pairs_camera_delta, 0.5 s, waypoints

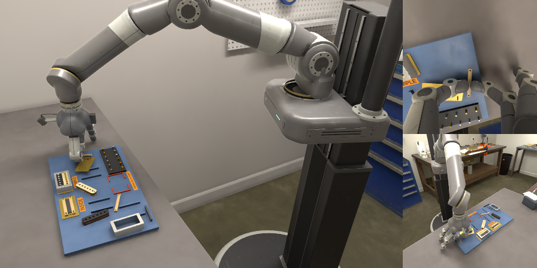R -391 67 1177, -4 83 56, -14 -56 82, 0, tips 0 -14 158, 30 101 173, 0 10 160, -30 101 173. Base. Camera 1566, 4 -86 -51

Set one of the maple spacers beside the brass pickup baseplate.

position x=+0 y=-6 z=-3 rotation rx=+0.2 ry=-0.8 rz=+0.0 grip=+6 thumb thumb_x=+0 thumb_y=-3 thumb_z=+0 index index_x=+0 index_y=+5 index_z=-3 middle middle_x=+0 middle_y=+4 middle_z=+0 ring ring_x=+0 ring_y=+5 ring_z=-3 | base forward=+1 left=+0 turn_left=+0.0
